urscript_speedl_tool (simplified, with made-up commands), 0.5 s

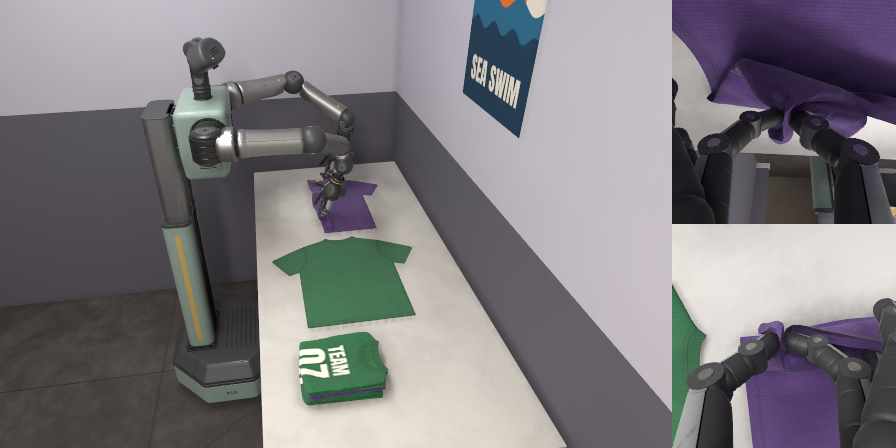R -72 1068 1756, -39 92 -5, -15 0 99, 2, tips 0 -12 143, 23 78 145, 0 8 144, -23 78 145. L -58 1043 2070, -39 92 -7, 15 -1 -99, 3, tips 0 12 144, 23 -88 140, 0 -8 145, -23 -91 139. Base. Camera 1939, -1 54 84, 100 1 0

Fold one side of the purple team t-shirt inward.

right: speedl(in_tool([-0.018, 0.001, 0.027, -0.01, 0.04, 0.00]), a=5)
right: rq_move(254)
right: set_thumb([0.000, 0.000, 0.000])
right: set_index([0.000, 0.000, 0.000])
right: set_middle([0.000, -0.002, 0.000])
right: set_ring([0.000, 0.000, 0.000])
left: speedl(in_tool([0.058, 0.000, 0.049, 0.00, -0.03, 0.00]), a=5)
left: rq_move(255)
left: set_thumb([0.000, 0.000, 0.000])
left: set_index([0.000, 0.000, 0.000])
left: set_middle([0.000, 0.000, 0.000])
left: set_ring([0.000, 0.000, 0.000])
set_base([0.000, 0.000, 0.000])
